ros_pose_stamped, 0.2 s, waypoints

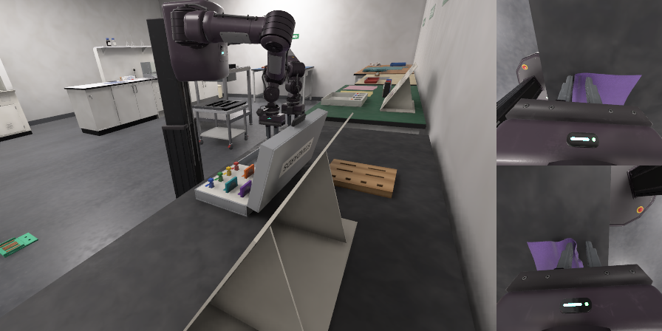R 337 -31 17, 0 0 -100, -90 43 -1, 24. L 433 173 17, 0 0 -100, 90 -43 0, 24. Base. Camera 397 -1107 388, -15 90 -42, 99 14 -5
right_pose: {position: {x: 0.3370, y: -0.0308, z: 0.0168}, orientation: {x: -0.534, y: 0.845, z: -0.003, w: 0.001}}
right_gripper: {position: 0.0244}
left_pose: {position: {x: 0.4328, y: 0.1731, z: 0.0168}, orientation: {x: -0.844, y: -0.536, z: 0.000, w: 0.001}}
left_gripper: {position: 0.0241}
base: {forward: 0.0000, left: 0.0000, turn_left: 0.000}

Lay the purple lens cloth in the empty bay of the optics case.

right_pose: {position: {x: 0.3268, y: -0.0265, z: 0.0192}, orientation: {x: -0.538, y: 0.843, z: 0.000, w: 0.000}}
left_pose: {position: {x: 0.4232, y: 0.1775, z: 0.0195}, orientation: {x: -0.844, y: -0.536, z: -0.001, w: 0.001}}
base: {forward: 0.0000, left: -0.0002, turn_left: 0.000}
